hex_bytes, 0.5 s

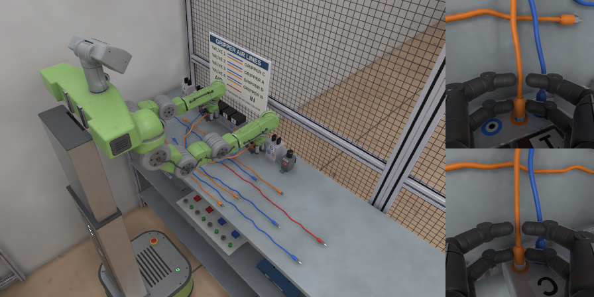R 148 1173 1279, -29 92 27, -59 -40 71, 8, tips 18 -14 130, 18 10 129, -18 13 129, -18 -15 130. L -89 1176 1546, -28 92 27, -61 -39 69, 9, tips 19 14 129, 18 -11 129, -18 -14 129, -18 14 130. Base. Camera 1217, 0 68 73, 100 -1 0

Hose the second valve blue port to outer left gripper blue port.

9556545408766CDAF2D397FC80080380080380A80080B80D8007FB80E95D8025F389D92250FD1F8017FD8018007FD7F78007F27F88008017FA800800800
